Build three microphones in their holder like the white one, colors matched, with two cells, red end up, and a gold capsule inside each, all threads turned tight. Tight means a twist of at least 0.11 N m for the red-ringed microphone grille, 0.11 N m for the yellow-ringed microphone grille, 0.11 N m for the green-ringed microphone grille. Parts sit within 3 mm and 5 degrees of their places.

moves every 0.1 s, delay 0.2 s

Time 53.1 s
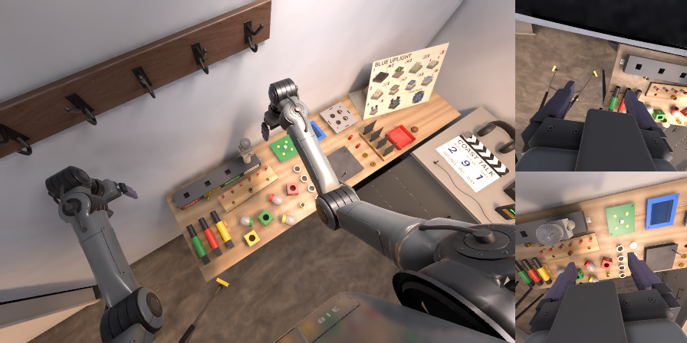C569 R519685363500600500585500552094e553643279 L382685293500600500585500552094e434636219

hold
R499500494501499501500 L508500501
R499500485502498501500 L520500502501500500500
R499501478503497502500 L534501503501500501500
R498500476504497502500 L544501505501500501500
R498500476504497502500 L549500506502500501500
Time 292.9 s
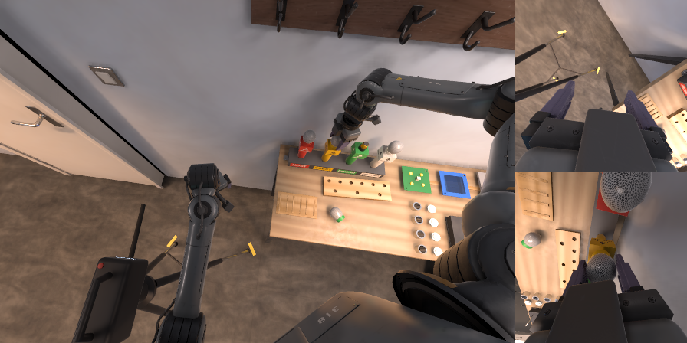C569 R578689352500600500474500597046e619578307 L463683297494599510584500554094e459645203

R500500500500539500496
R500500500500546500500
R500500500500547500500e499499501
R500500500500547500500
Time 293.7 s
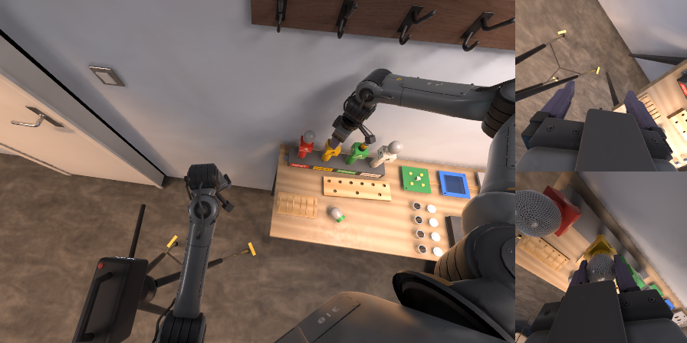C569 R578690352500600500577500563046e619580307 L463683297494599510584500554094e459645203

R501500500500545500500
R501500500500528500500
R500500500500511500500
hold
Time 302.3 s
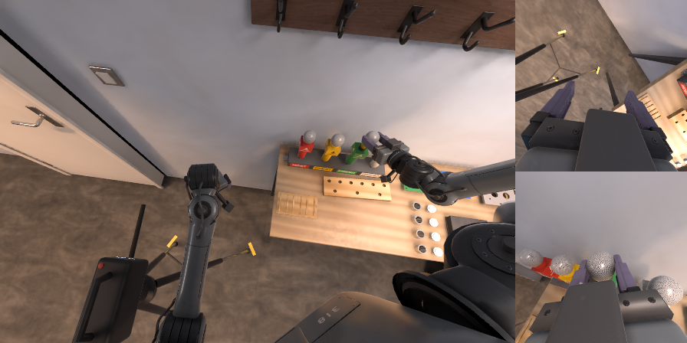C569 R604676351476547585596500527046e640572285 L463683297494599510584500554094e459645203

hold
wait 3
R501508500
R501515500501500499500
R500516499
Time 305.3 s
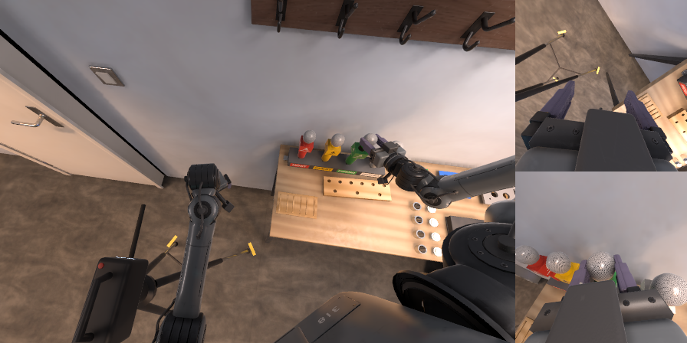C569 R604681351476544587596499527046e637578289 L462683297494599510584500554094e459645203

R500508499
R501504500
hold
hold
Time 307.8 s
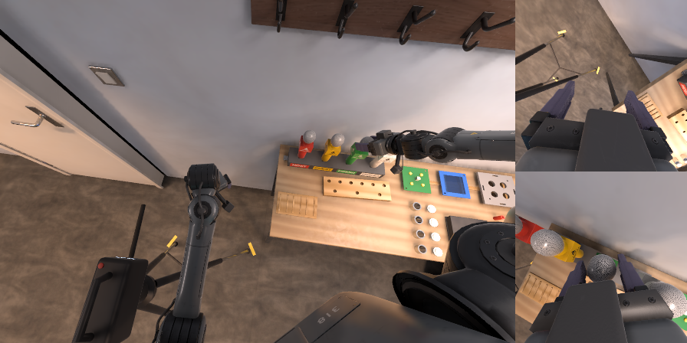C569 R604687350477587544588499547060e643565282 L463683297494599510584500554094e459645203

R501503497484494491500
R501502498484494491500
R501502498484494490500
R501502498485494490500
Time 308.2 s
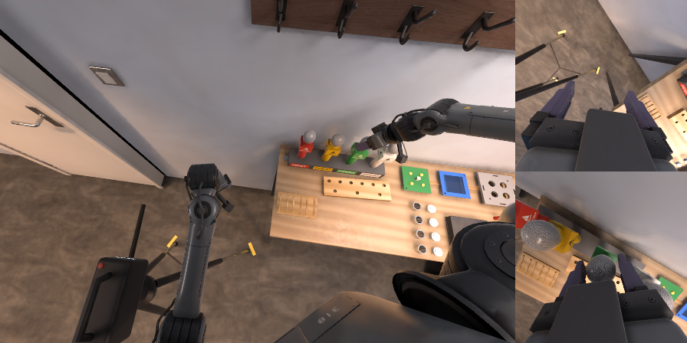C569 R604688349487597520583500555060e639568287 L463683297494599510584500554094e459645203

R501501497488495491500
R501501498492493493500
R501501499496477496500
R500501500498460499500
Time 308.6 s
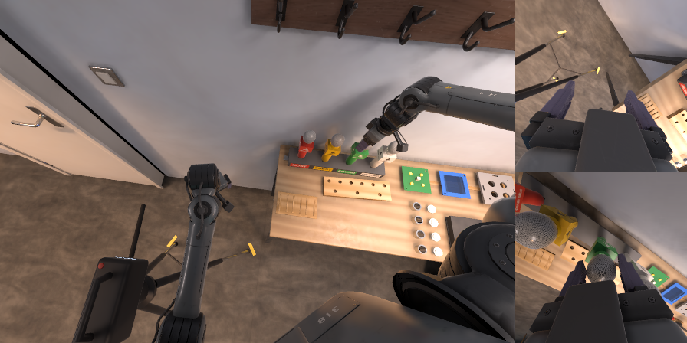C569 R605688348499600502578500563060e633573295 L463683297494599510584500554094e459645203

R500500500499453500500
R500500500500452500500
R500500500501451500500
R500500500501451500500
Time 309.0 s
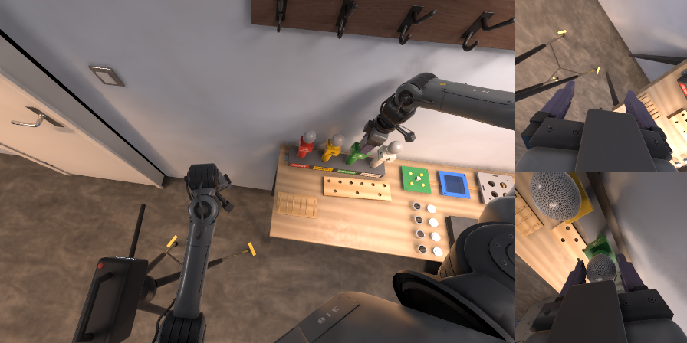C569 R605688348500600500521500598060e632574296 L462683297494599510584500554094e459645203

R500500500500452500500
R500500500500455500483
R500501500500473500500
R500501500500494500500
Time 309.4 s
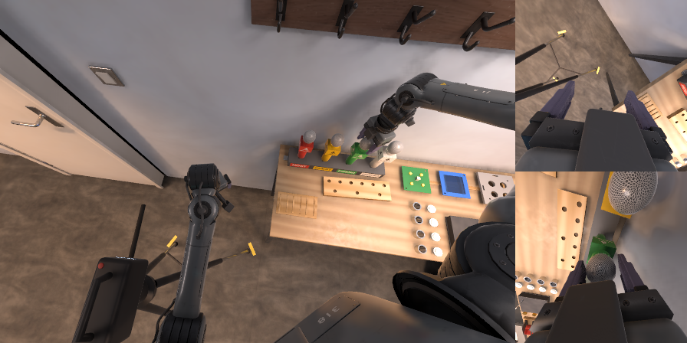C569 R605688348500600500451500587060e632574296 L463683297494599510584500554094e459645203

R500500500500502500500
R500500500500507500500
R500500500500525500500
R500500500500543500500
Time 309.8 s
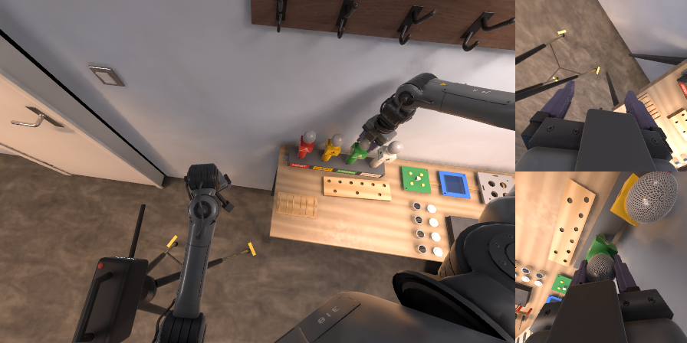C569 R605688348500600500449500586046e632574296 L463683297494599510584500554094e459645203

R500500500500551500500
R500500500500552500500
R500500500500552500500
R500500500500553500500
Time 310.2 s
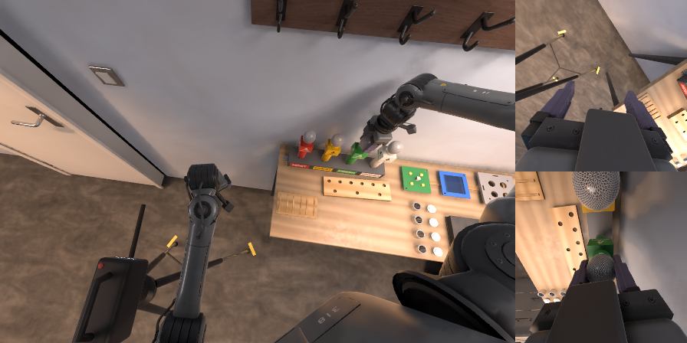C569 R605688348500600500519500598046e632574296 L463683297494599510584500554094e459645203

R500500500500553500500
R500500500500552500500
R500500500500552500500
R500500500500552500500
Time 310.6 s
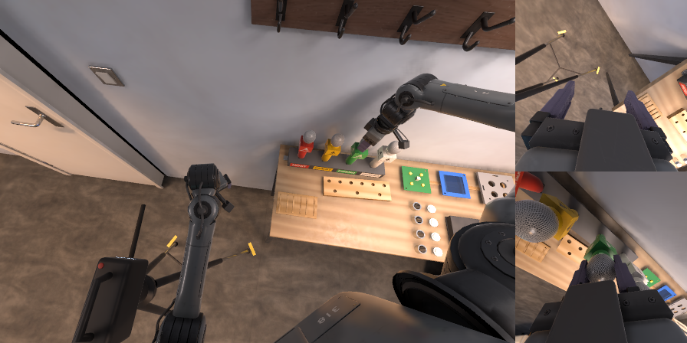C569 R605688348500600500584500554046e632575295 L463683297494599510584500554094e459645203

R500500500500552500500
R500500500500553500500
R500500500500553500500
R500500500500548501500
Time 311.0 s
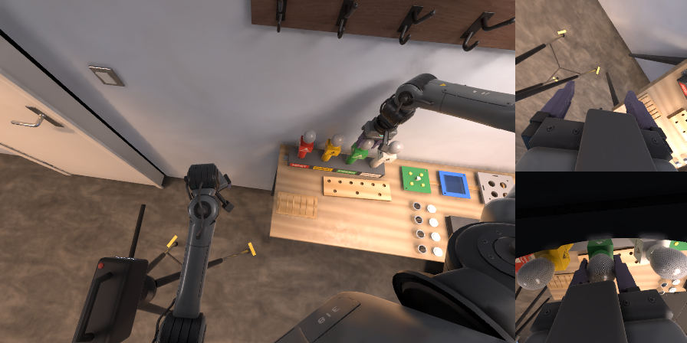C569 R605689348500600500597500476046e632575295 L463683297494599510584500554094e459645203

R500500500500530501500
R500500501500510500500
hold
R500500500
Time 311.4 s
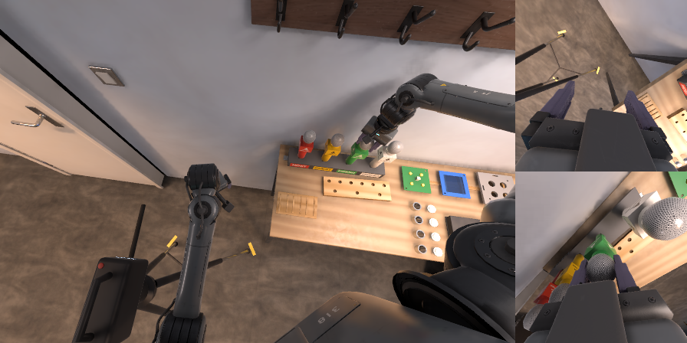C569 R605689348500600500576500435046e632576295 L463683297494599510584500554094e459645203

R500500500500500500508
R500500500500499500500
R500500500500497500500
R500500500500497500500
R500500500500493500500
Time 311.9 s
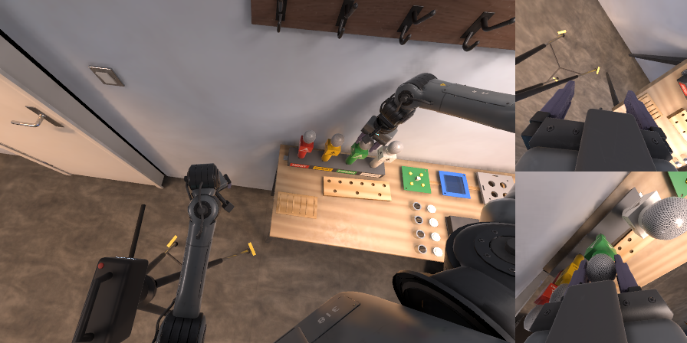C569 R605689348500600500577500437054e632576295 L463683297494599510584500554094e459645203

R500500500500475500500
R500500500500457500500
R500500500500450500500
R500500500500448500500
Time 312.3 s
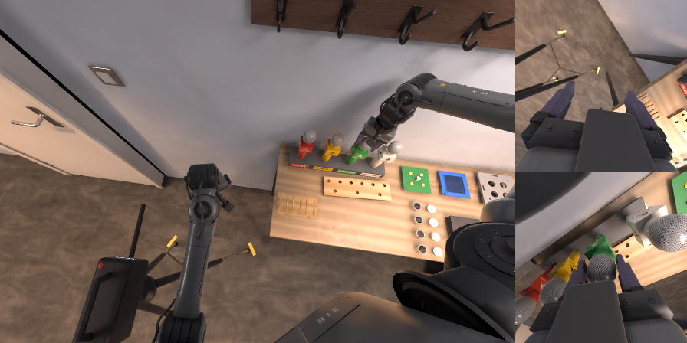C569 R605689348500600500595500469054e632576295 L463683297494599510584500554094e459645203

R500500500500448500500
R500500500500448500500
R500500500500447500500
R500500500500447500500
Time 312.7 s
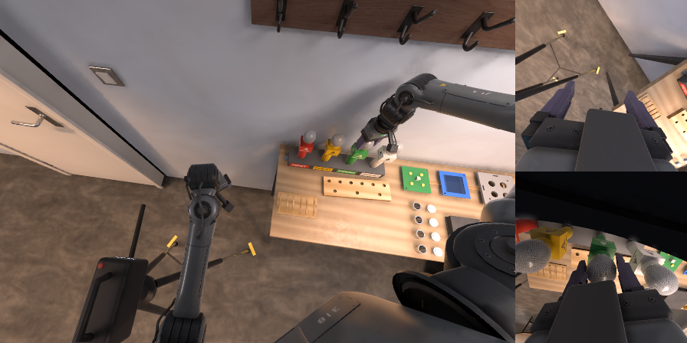C569 R605689348500600500588500547054e632575295 L463683297494599510584500554094e459645203

R500500500500448500500
R501500500500448500500
R501500500500448500500
R500500500500448500500
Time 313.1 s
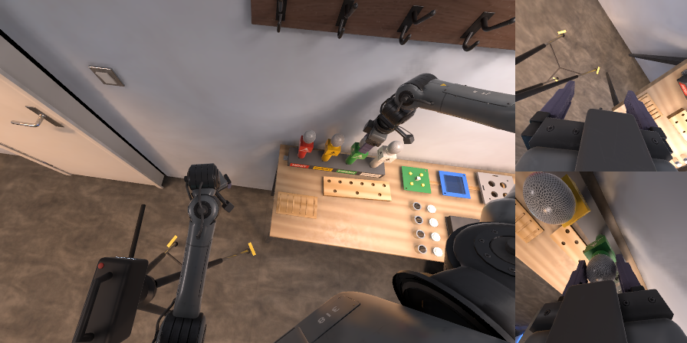C569 R605689348500600500527500596054e632575295 L463683297494599510584500554094e459645203

R500500500500448500500
R500500500500452500490
R500500500500471500500
R500500500500492500500
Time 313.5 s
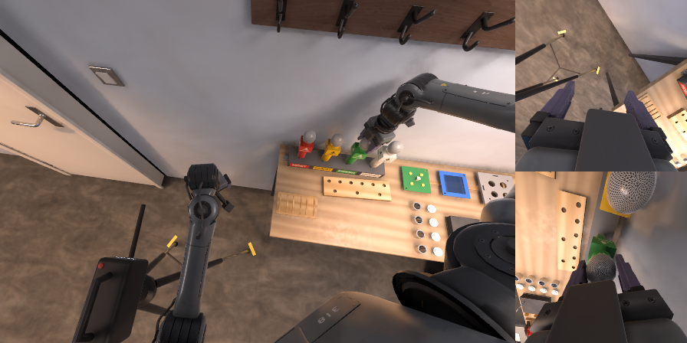C569 R605689348500600500452500588054e632575295 L463683297494599510584500554094e459645203

R500500500500502500500
R500500500500507500500
R500500500500524499500
R500500500500543499496
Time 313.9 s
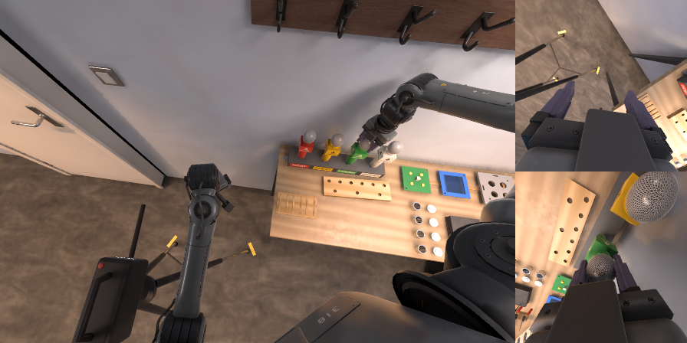C569 R605689348500600500449500586046e632575295 L463683297494599510584500554094e459645203

R500500500500551500500
R500500500500552500500
R500500500500553500500
R499500500500553500500e500496501
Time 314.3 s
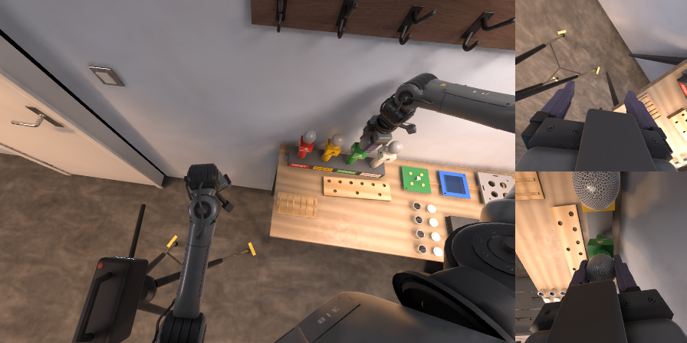C569 R605689348500600500519500598046e632576295 L463683297494599510584500554094e459645203

R500500500500552500500
R500500501500552500500
R500500500500552500500
R500500500500552500500
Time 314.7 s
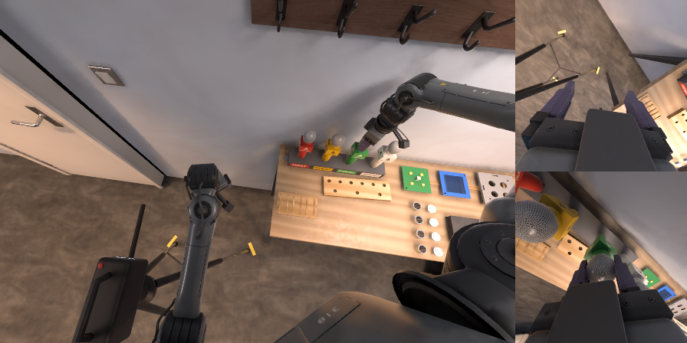C569 R605688348500600500584500554046e632575296 L463683297494599510584500554094e459645203

R500500500500552500500
R500500500500552500500
R500500500500553500500
R500500500500549500510
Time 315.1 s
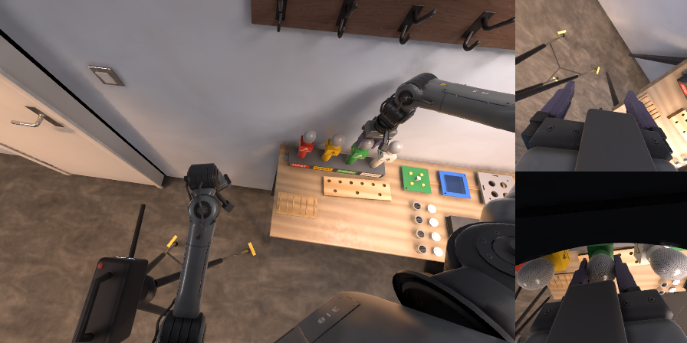C569 R605688348500600500597500477046e632575295 L463683297494599510584500554094e459645203

R500500500500529500508
R500500500500507500500
R500500500500498500500
R500500500500493500500
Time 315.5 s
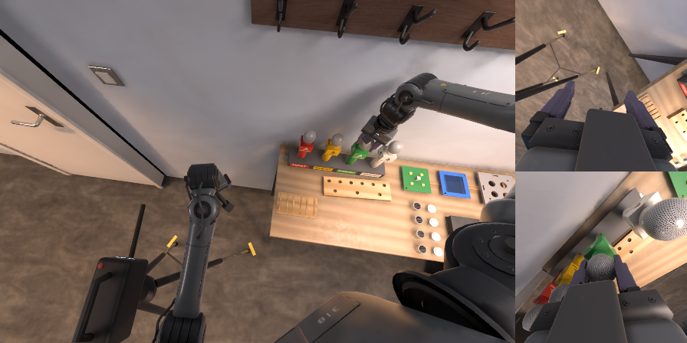C569 R605689348500600500577500437055e632576295 L463683297494599510584500554094e459645203

R500500500500476500500
R500500500500457500500
R500500500500449500500
R500500500500448500500
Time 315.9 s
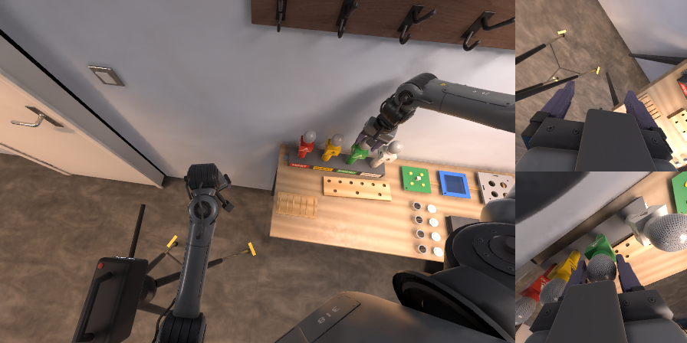C569 R605689348500600500595500469054e632576295 L463683297494599510584500554094e459645203

R500500500500448500500
R500500500500447500500
R500500500500448500500
R500500500500448500500
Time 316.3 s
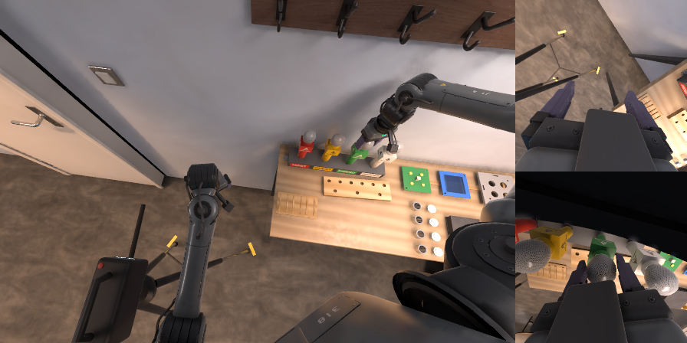C569 R605689348500600500588500547054e632576295 L463683297494599510584500554094e459645203

R500500500500448500500
R500500500500448500500
R500500500500447500500
R500500500500447500500
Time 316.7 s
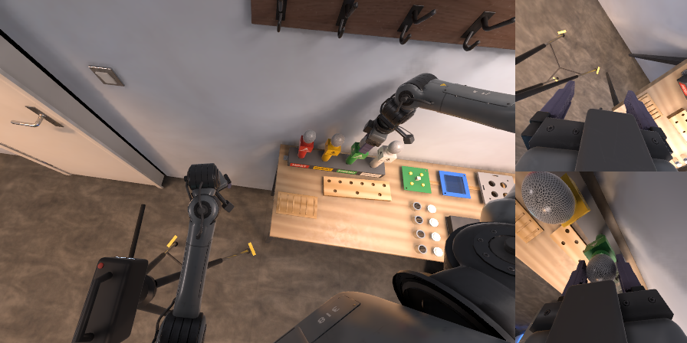C569 R605689348500600500528500596054e632576295 L463683297494599510584500554094e459645203

R500500500500448500500
R500500500500452500489
R500500500500472500500
hold
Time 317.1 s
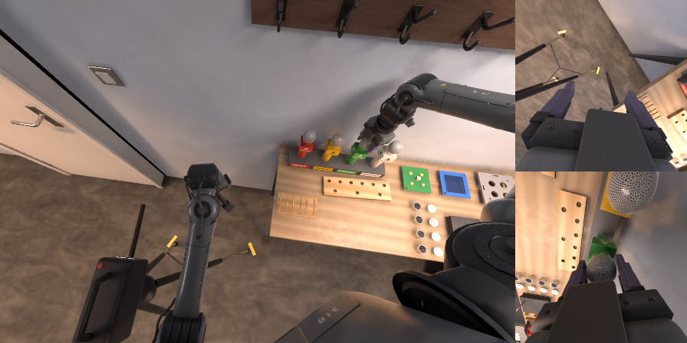C569 R605689348500600500451500587054e632576295 L463683297494599510584500554094e459645203

R500500500500501500500
R500499500500507500500
R500500500500525500500
R500500500500543500500e499496503
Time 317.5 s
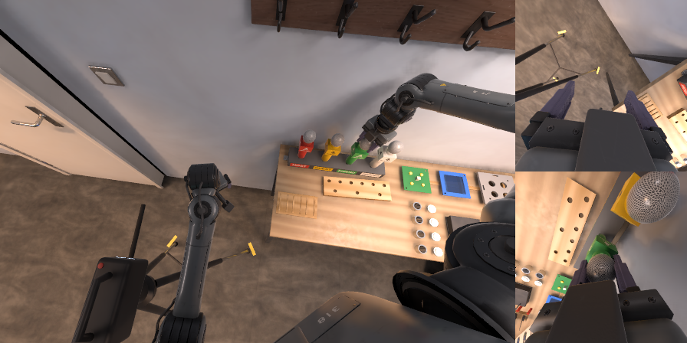C569 R605689348500600500449500586045e632576295 L463683297494599510584500554094e459645203

R500500500500551500500
R500500500500552500500
R501500500500552500500
R500500500500553500500
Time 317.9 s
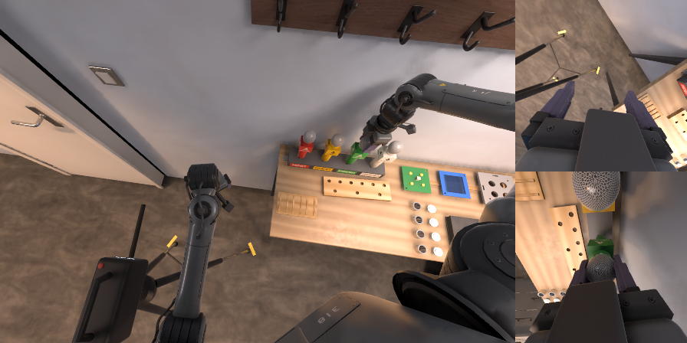C569 R605689348500600500519500598045e632575296 L463683297494599510584500554094e459645203

R500500500500553500500
R500500500500552500500
R500500500500552500500
R500500500500552500500
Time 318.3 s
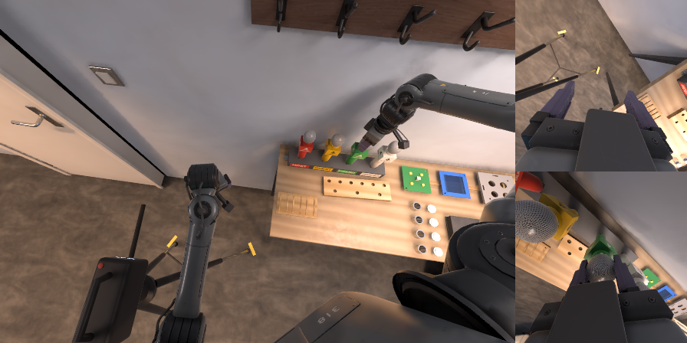C569 R605689348500600500584500554045e632575295 L463683297494599510584500554094e459645203

R500500500500552500500
R500500500500553500500
R500500500500553500500
R500500500500548500500
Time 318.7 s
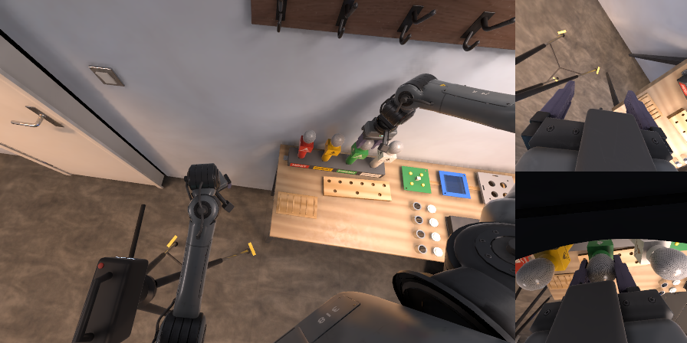C569 R605689348500600500597500476045e632576295 L463683297494599510584500554094e459645203

R500500500500529500500
R500500500500510500500
hold
hold
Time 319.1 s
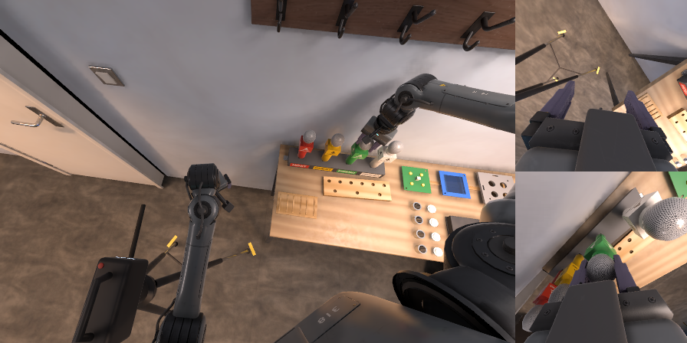C569 R605689348500600500576500435045e632576295 L463683297494599510584500554094e459645203

R500500500500498500509
R500500500500497500500
R500500500500497500500
R500500500500493500500
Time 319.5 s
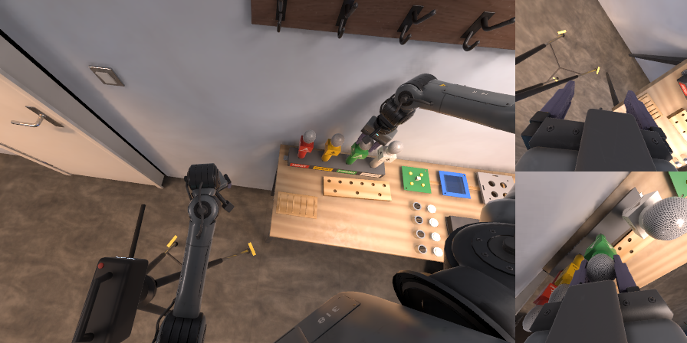C569 R605689348500600500577500437045e632576295 L463683297494599510584500554094e459645203

R500500500500476500500
R500500500500457500500
R500500500500449500500
R500500500500448500500
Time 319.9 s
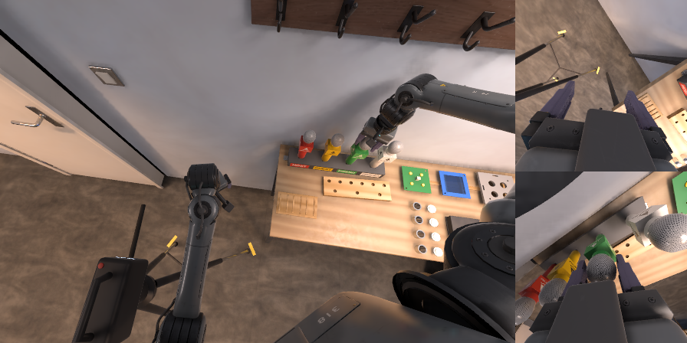C569 R605689348500600500595500469054e632576295 L463683297494599510584500554094e459645203

R500500500500448500500
R500500500500448500500
R500500500500448500500
R501500500500447500500
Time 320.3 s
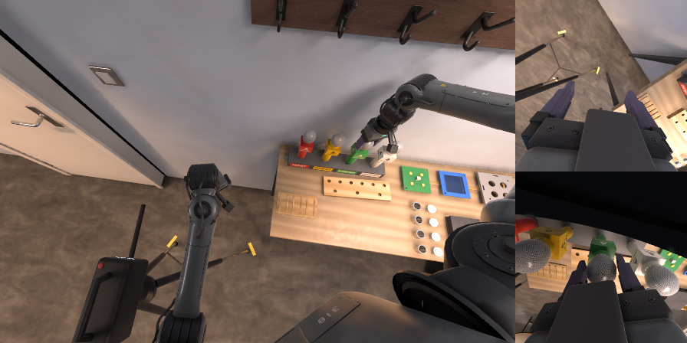C569 R605689348500600500588500547054e632576295 L463683297494599510584500554094e459645203

R501500500500447500500
R500500500500448500500
R500500500500448500500
R500500500500448500500
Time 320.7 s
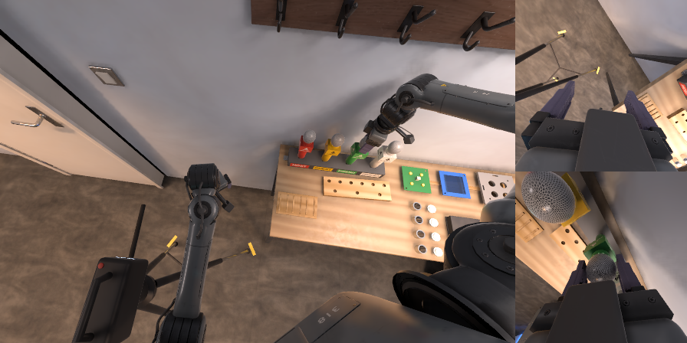C569 R605689348500600500527500596054e632576295 L463683297494599510584500554094e459645203

R500500500500448500500
R500500500500452500489
R500500500501471500500
R500500500501492500500
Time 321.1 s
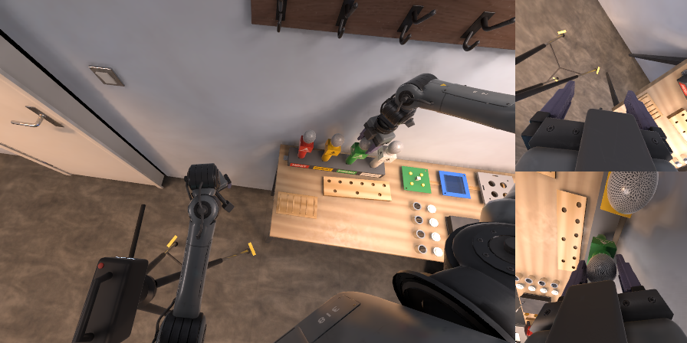C569 R605689348500600500452500587054e632576295 L463683297494599510584500554094e459645203

R500500500500502500500
R499500500500507500500
R500500500500524500500e499498503
R500500500500543500500
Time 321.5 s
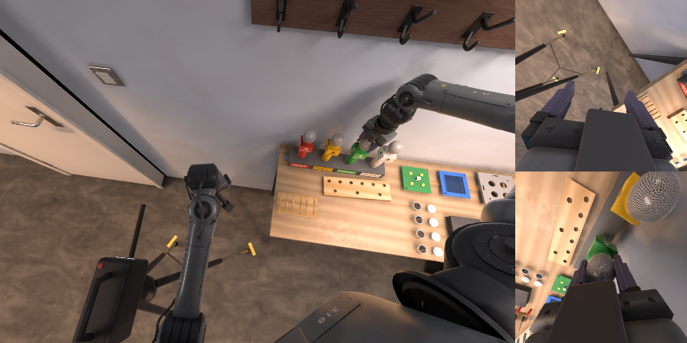C569 R605689348500600500449500586046e632576295 L463683297494599510584500554094e459645203

R500500500500551500496
R500500500500552500500
R500500500500553500500
R500500500500553500500
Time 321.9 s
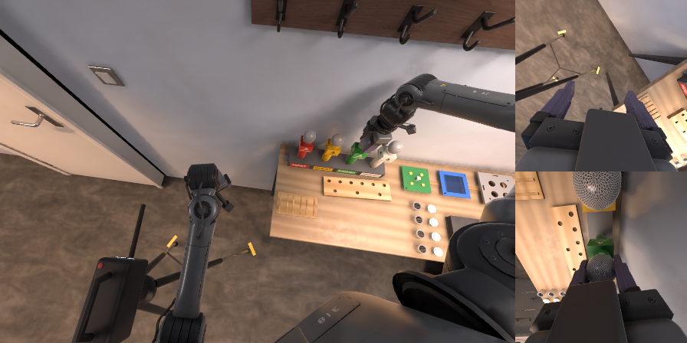C569 R605689348500600500519500598046e632575295 L463683297494599510584500554094e459645203

R500500500500552500500
R500500501500552500500
R500500501500552500500
R500500500500552500500
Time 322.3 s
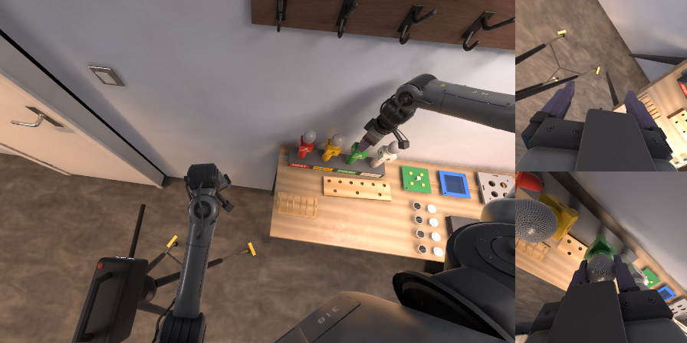C569 R605689348500600500584500554046e632576295 L463683297494599510584500554094e459645203

R500500500500553500500
R500500500500553500500
R500500500500552500500
R500500500500548500510
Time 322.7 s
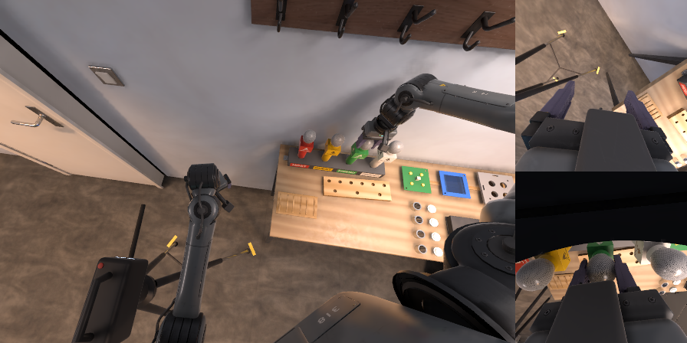C569 R605689348500600500597500476046e632576295 L463683297494599510584500554094e459645203

R500500500500529500508
R500500500500508500500
R500500500500498500500
R500500500500493500500
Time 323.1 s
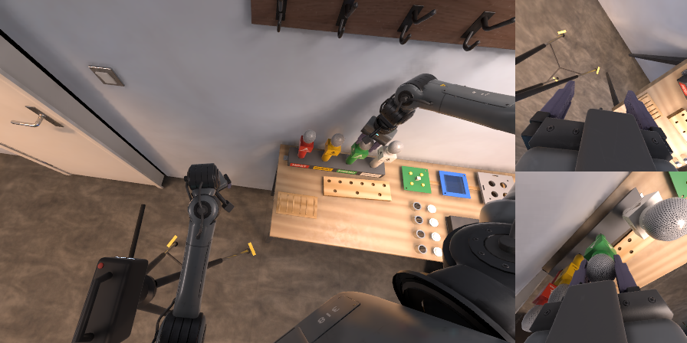C569 R605689348500600500577500436049e632576295 L463683297494599510584500554094e459645203

R500500500500475500500
R500500500500457500500
R500500500500449500500
R500500500500448500500
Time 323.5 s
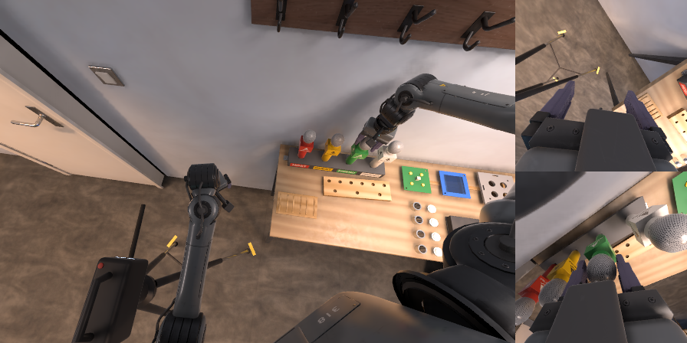C569 R605689348500600500595500469054e632576295 L463683297494599510584500554094e459645203

R500499500500448500500
R500499500500447500500e499495503
R500500500500447500500
R500500501500448500500
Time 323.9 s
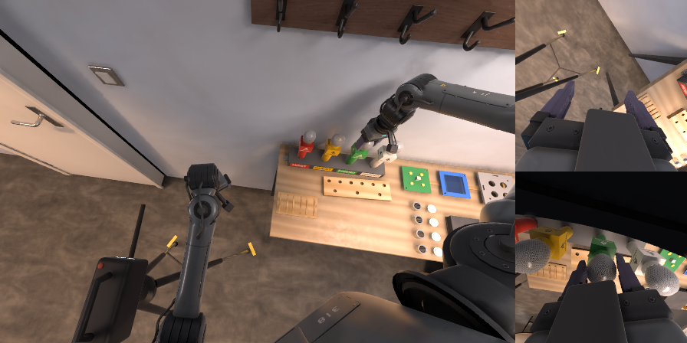C569 R605689348500600500588500547054e632575296 L463683297494599510584500554094e459645203

R501501499500448500500
R500500500500448500500
R500500500500448500500
R500500500500448500500
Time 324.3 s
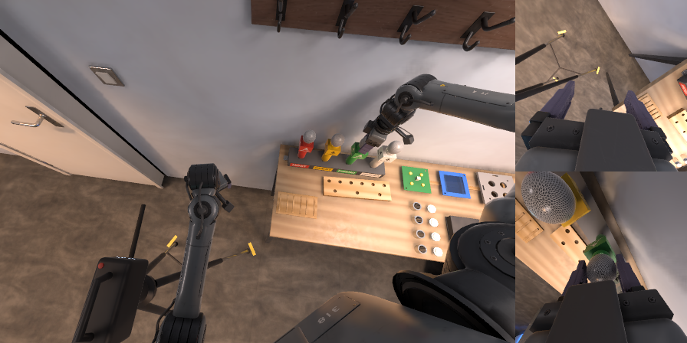C569 R605689348500600500527500596054e632575296 L463683297494599510584500554094e459645203

R500500500500448500500
R500500501500451500490
R500500501500471500500
R500500500500493500500
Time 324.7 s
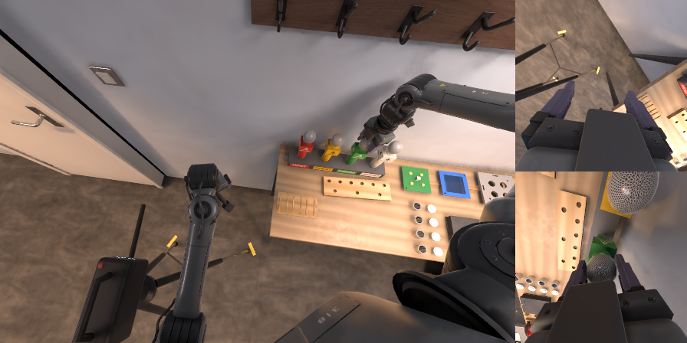C569 R605689348500600500451500587054e632575296 L463683297494599510584500554094e459645203

R500500499500502500500
R500500500500507500496
R500500500500525500500
R500500500500543500500
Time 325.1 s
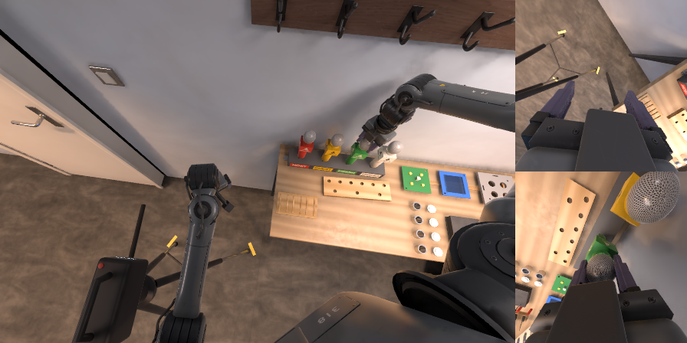C569 R605689348500600500449500586046e632575296 L463683297494599510584500554094e459645203

R500500500500550500500
R500500500500552500500
R500500500500553500500
R500500500500552500500
